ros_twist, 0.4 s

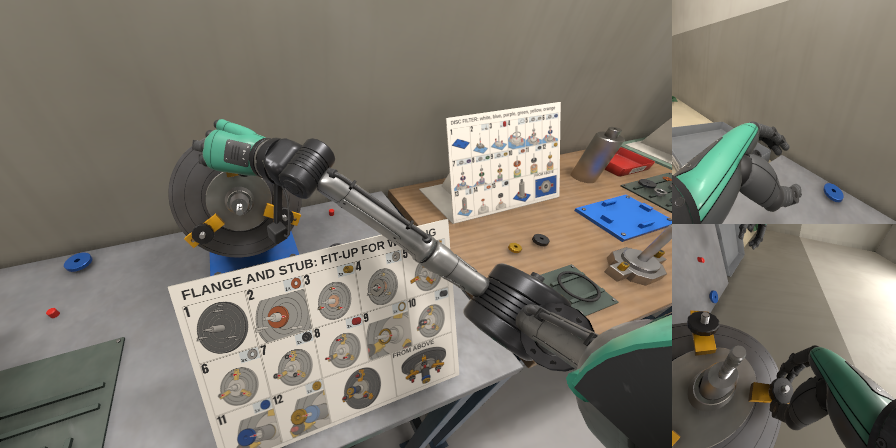R 610 9 302, 90 2 -43, 14 93 33, 32, tips 16 25 124, 24 70 125, 6 72 125, -10 43 55, -22 42 51. L 534 502 163, 83 -24 -51, -47 -80 -38, 52, tips 16 -13 124, 24 -80 125, 6 -81 125, -10 -40 66, -21 -39 60. Base. Head -18 40. Camera 92 -25 565, 71 -24 -66, -31 -95 1

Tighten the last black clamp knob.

right_twist: {linear: {x: -0.002, y: 0.001, z: 0.001}, angular: {x: -0.12, y: 0.00, z: 0.05}}
right_gripper: {position: 0.019}
right_thumb: {thumb_x: -0.001, thumb_y: -0.056, thumb_z: 0.016}
right_index: {index_x: 0.003, index_y: 0.029, index_z: 0.009}
right_middle: {middle_x: 0.001, middle_y: 0.033, middle_z: 0.010}
right_ring: {ring_x: 0.000, ring_y: 0.000, ring_z: 0.000}
right_little: {little_x: 0.000, little_y: 0.000, little_z: 0.000}
left_twist: {linear: {x: 0.000, y: 0.000, z: 0.000}, angular: {x: 0.00, y: 0.00, z: 0.00}}
left_gripper: {position: 0.052}
left_thumb: {thumb_x: 0.000, thumb_y: 0.000, thumb_z: 0.000}
left_index: {index_x: 0.000, index_y: 0.000, index_z: 0.000}
left_middle: {middle_x: 0.000, middle_y: 0.000, middle_z: 0.000}
left_ring: {ring_x: 0.000, ring_y: 0.000, ring_z: 0.000}
left_little: {little_x: 0.000, little_y: 0.000, little_z: 0.000}
cmd_vel: {linear: {x: 0.000, y: 0.000}, angular: {z: 0.000}}
head: {pan: 0.00, tilt: 0.00}
